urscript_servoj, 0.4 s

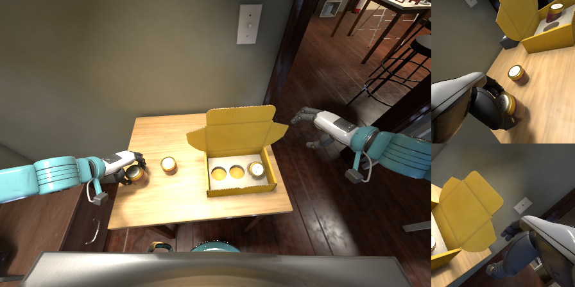R joints 37 85 -56 129 11 -17 61, 457 -262 981, 44 21 -87, 73 49 48, 70, tips 15 4 124, 21 89 125, 4 89 125. L joints 54 80 -87 130 25 -37 53, 372 278 855, 3 -2 -100, -91 42 -3, 48, tips 15 -15 125, 21 -77 125, 4 -78 125. Torso joints 326. Base. Camera 134 1 1371, 58 1 -81, 1 -100 0
servoj([0.6443, 1.4754, -0.9731, 2.2565, 0.1885, -0.2914, 1.0572]) # right
rq_move(70) # right
set_thumb([0.015, 0.004, 0.124]) # right
set_index([0.021, 0.089, 0.125]) # right
set_middle([0.004, 0.089, 0.125]) # right
servoj([0.9416, 1.3957, -1.5103, 2.2658, 0.4330, -0.6410, 0.9319]) # left
rq_move(127) # left
set_thumb([0.015, -0.015, 0.125]) # left
set_index([0.021, -0.077, 0.125]) # left
set_middle([0.004, -0.078, 0.125]) # left
set_torso([0.326])
set_base([0.000, 0.000, 0.0000])

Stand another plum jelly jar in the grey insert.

servoj([0.5592, 1.3843, -1.0358, 2.3946, 0.0839, -0.4413, 0.9658]) # right
rq_move(68) # right
servoj([0.9429, 1.3962, -1.5096, 2.2679, 0.4348, -0.6435, 0.9309]) # left
rq_move(166) # left
set_thumb([0.016, -0.031, 0.122]) # left
set_index([0.021, -0.067, 0.123]) # left
set_middle([0.004, -0.072, 0.124]) # left
set_base([0.000, 0.000, 0.0001])
